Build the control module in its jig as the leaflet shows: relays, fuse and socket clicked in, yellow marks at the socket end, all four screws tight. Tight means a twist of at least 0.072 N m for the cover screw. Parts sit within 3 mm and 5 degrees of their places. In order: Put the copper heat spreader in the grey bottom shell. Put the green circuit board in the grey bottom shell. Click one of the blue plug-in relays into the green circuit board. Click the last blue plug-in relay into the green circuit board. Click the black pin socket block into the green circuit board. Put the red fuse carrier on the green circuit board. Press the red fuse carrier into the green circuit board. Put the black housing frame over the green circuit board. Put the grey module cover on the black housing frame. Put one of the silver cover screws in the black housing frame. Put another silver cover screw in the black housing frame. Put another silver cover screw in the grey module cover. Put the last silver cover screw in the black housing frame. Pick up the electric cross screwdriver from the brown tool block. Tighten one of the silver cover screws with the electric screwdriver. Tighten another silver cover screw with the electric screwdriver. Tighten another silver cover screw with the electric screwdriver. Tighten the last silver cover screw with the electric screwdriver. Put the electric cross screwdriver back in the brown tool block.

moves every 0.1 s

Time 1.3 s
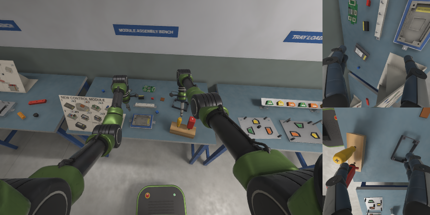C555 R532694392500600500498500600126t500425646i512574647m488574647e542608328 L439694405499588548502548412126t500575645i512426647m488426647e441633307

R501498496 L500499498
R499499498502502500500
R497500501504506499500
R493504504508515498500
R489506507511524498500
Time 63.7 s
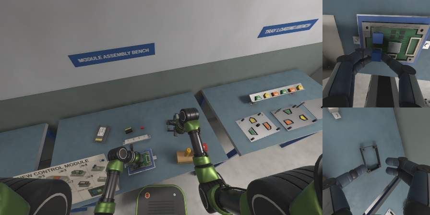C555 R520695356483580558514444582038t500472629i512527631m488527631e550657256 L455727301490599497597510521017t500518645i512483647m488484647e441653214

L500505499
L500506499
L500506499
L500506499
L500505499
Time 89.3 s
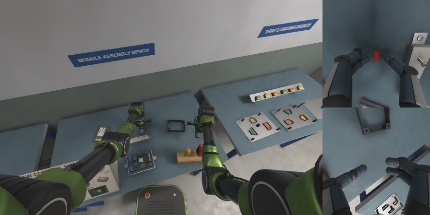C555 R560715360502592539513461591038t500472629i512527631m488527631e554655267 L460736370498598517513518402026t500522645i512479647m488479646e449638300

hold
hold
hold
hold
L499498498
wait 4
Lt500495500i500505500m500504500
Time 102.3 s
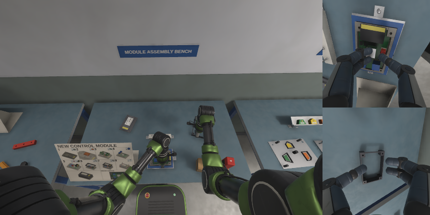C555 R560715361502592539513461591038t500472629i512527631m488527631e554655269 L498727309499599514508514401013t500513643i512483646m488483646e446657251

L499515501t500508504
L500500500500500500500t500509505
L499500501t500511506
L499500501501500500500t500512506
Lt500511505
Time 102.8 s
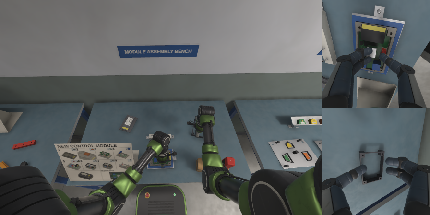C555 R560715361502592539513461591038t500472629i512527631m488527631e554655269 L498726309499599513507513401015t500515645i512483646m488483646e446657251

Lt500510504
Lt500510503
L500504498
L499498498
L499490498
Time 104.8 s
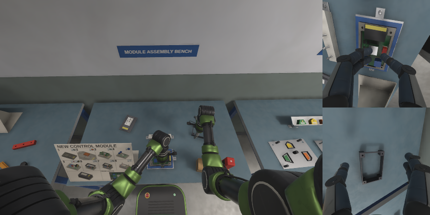C555 R560715360502592539513461591126t500425645i512573647m488573647e554655268 L498722308499599514508514401018t500518645i512483646m488483646e445657249

R503502499t500507500i500493500m500494500 L500499501500500499500t500507500i500492500m500493500
R510506500498502501500t500511501i500494501m500494501 L501499507500502495500t500511500i500489500m500489500
R521513501495505501500t500516504i500489503m500488503 L503497517501504490500
R532521503490508502500t500502499i500497499m500497499 L504494532502507482500t500505500
R538526504484510502500t500501499 L503489546505509477500
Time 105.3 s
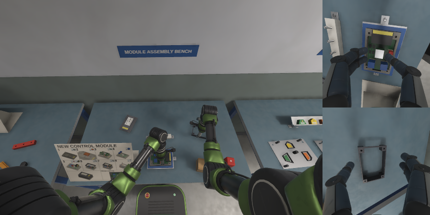C555 R567720361503594533518467593109t500437647i512563648m488563648e556654272 L500721315512598515504514401039t500528645i512473646m488473646e446657251

R536528505478510503500i500500498m500500498 L498484558509512475500
R529525504475508503500t500503500i500498500m500498500 L490480564514513476500
R517518503477504503500t500521502i500484502m500484502 L479476566518514480500
R508510500482502502500t500502500i500497500m500497500 L469474564522515486500
R502503498489500501500t500495498i500502499m500502499 L460473560524515493500
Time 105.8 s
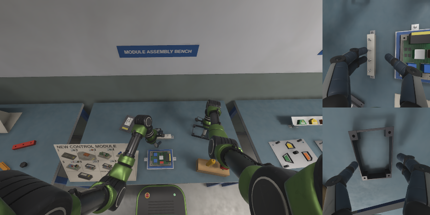C555 R576729361500600503527497596093t500446647i512556648m488556648e563642296 L494712341544585528492535407039t500528645i512472646m488472646e446656257

Rt500489498 L452474554525516501500
L445475547524516508500
L440474542523516515500
R499499499 L437474535521515522500
L435473529519514527500
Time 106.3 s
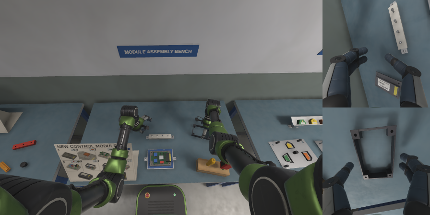C555 R577729361500600500527500596107t500437646i512561647m488561647e564640300 L471702361541580545465559427039t500528645i512472646m488472646e444656263

L433472521516513532500
L431469513512513535500
L430466503507512537500
L432466493502512537500
L438470482495512533500
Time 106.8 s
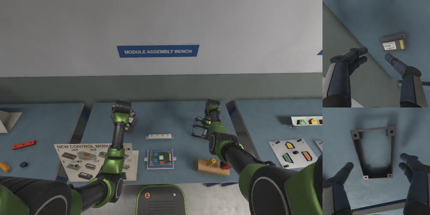C555 R576729361500600500527500596107t500437646i512561647m488561647e564640300 L442689364510586550427541445039t500528645i512472646m488472646e443656263

L448477476490511527500
L464487477489509518500
L479494483491506511500
L490498490
L496499495
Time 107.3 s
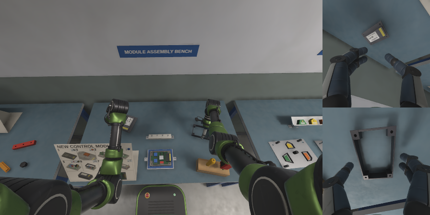C555 R576729361500600500527500596107t500437646i512561647m488561647e564640300 L430685357496592539415518450039t500528645i512472646m488472646e443656262

hold
hold
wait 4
R499498498
hold
hold
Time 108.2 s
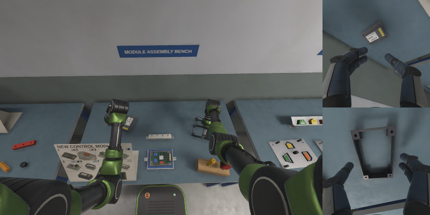C555 R576729361500600500527500596107t500437646i512561647m488561647e564640300 L430685357496592539415518450039t500528645i512472646m488472646e443656261

R500499499
hold
hold
R499506499
R499514499500501501500
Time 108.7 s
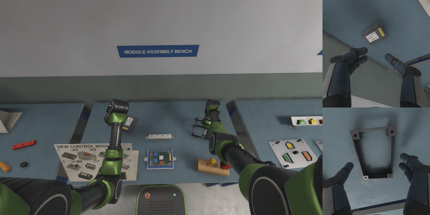C555 R576730361500600500527500596107t500437646i512561647m488561647e564640300 L430685357496592539415518450039t500528645i512472646m488472646e443656261

R498519499
R499519499
R500512500
R500505499
hold
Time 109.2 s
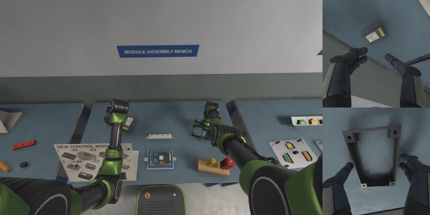C555 R576736361499600500528500596107t500437646i512561647m488561647e566634306 L430685357496592539415518450039t500528645i512472646m488472646e443656261

hold
hold
hold
Rt500505500i500495500m500495500
hold
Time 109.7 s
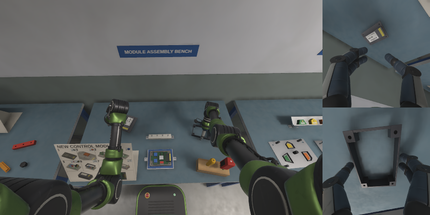C555 R576736361499600500528500596102t500440646i512559647m488559646e566634306 L430685357496592539415518450039t500528645i512472646m488472646e443656261

Ri500495500m500495500
Rt500505500i500495500m500495500
Rt500505500i500495500m500495500
Rt500505500i500495500m500495500
Rt500499500i500495500m500499500
Rt500506501m500495501
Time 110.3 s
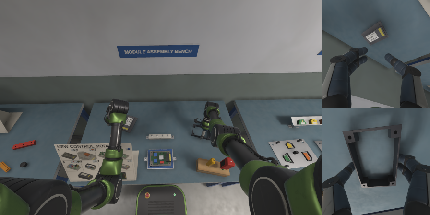C555 R576736361499600500528500596092t500444645i512553646m488553646e566634306 L430685357496592539415518450039t500528645i512472646m488472646e443656261

Rt500513501i500491501m500490501
Rt500520500i500487501m500486501
Rm500486500
Ri500486500m500485500
Ri500485500
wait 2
R499494499505499499500
R499487498509498498500
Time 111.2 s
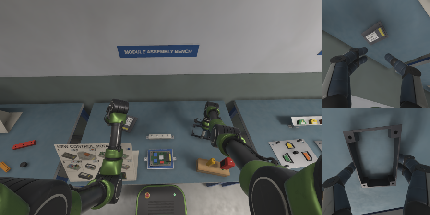C555 R576736361500600501527499596089t500447646i512552647m488552647e565635305 L430685357496592539415518450039t500528645i512472646m488472646e443656261

R496481494513496497500
R489475489516488495500
R480473483518480494500
R470475478515470493500
R464480475509464493500
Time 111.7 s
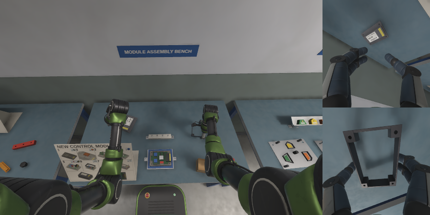C555 R571727358503597522508478597089t500447646i512552647m488552647e557652279 L430685357496592539415518450039t500528645i512472646m488472646e443656262

R461487475503460492500
R462492476500458491500
R465495477499458491500
R467496478498458491500
R468496479497458492500
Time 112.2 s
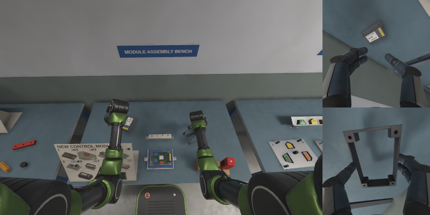C555 R556723349501597525450478584089t500447646i512552647m488552647e551656263 L430685357496592539415518450039t500528645i512472646m488472646e443656262

R469496480495459492500
R470496481493459493500
R471497482492459493500
R472497482490459494500
R473497483490459495500
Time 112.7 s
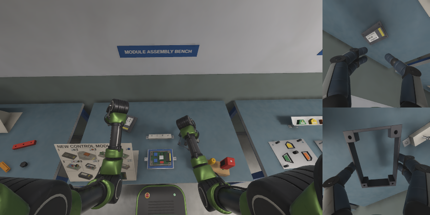C555 R545722342498599517413490548089t500447646i512552647m488552647e550657257 L430685358496592539415518450039t500528645i512472646m488472646e443656262

R473496483490459495500
R473496482491459496500
R472497481493459497500
R472497482495459498500
R471497482497458499500
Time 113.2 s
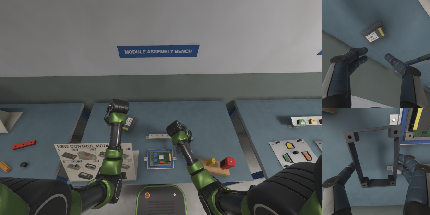C555 R532721334499600502401499485089t500447646i512552647m488552647e550657251 L430685357496592539415518450039t500528645i512472646m488472646e443656262

R471496481498458499500
R470496480499457500500
R470496480500457500500
R469496479500457501500
R468496479501458501500
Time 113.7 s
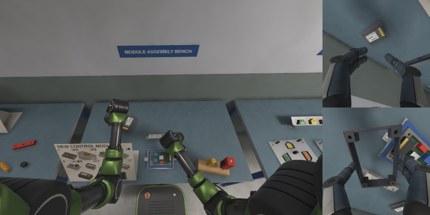C555 R520720326500600500428500431089t500447646i512552647m488552647e555657243 L430685358496592539415518450039t500528645i512472646m488472646e443656262

R466496477501458501500
R464497476501458501500
R460497474500458501500
R457499472500459501500
R462505475500467501500
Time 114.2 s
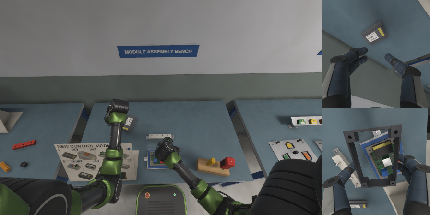C555 R506719318500600500474500403089t500447646i512552647m488552647e561657238 L430685358496592539415518450039t500528645i512472646m488472646e443656262

R470511480500476500500
R482511487500487501500
R491507493500494501500
R497502497
hold
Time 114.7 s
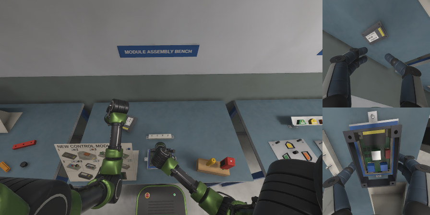C555 R496722312500600500501500400089t500447646i512552647m488552647e562657238 L430685358496592539415518450039t500528645i512472646m488472646e443656262

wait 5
R501500500
hold
hold
hold
hold
R500501499
R500503498500500499500
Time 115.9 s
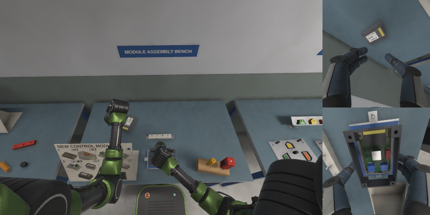C555 R496722312499600500501500400089t500447646i512552647m488552647e562657238 L430685358496592539415518450039t500528645i512472646m488472646e443656262

R500505498
R500506499
R500506499
R500507499
R500507499
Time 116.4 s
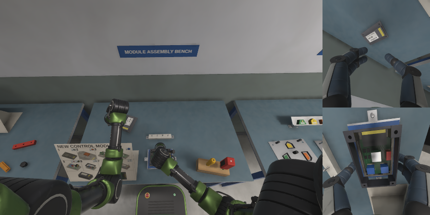C555 R496725312500600500501500400089t500447646i512552647m488552647e562657239 L430685358496592539415518450039t500528645i512472646m488472646e443656262

R500506499
R500505499
R501505499
R501506499
R501506499
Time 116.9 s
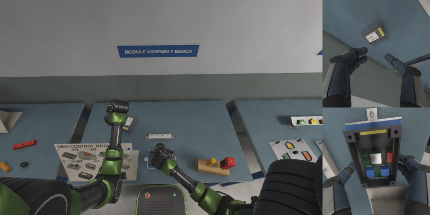C555 R496727312500600500501500400089t500447646i512552647m488552647e561657239 L430685358496592539415518450039t500528645i512472646m488472646e443656262

R500506499
R500506499
R500506499
R500506499
R501505499
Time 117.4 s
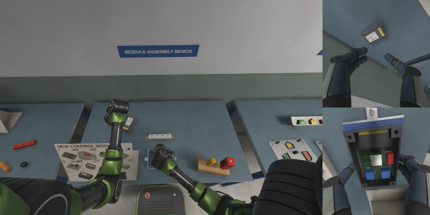C555 R496730312500600500501500400089t500447646i512552647m488552647e561657239 L430685358496592539415518450039t500528645i512472646m488472646e443656262

R500499499
R501499499
hold
hold
hold
